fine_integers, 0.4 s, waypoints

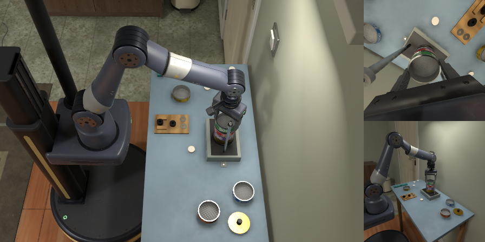R 550 -12 153, 1 0 -100, -80 59 0, 75. Base. Camera 390 -737 1284, 0 54 -84, 100 1 1
54979,-1172,15342,-14120,28005,-32,7507,0,0,0

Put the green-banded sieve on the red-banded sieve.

54944,-1229,14653,-14123,28007,-25,6600,0,2,5
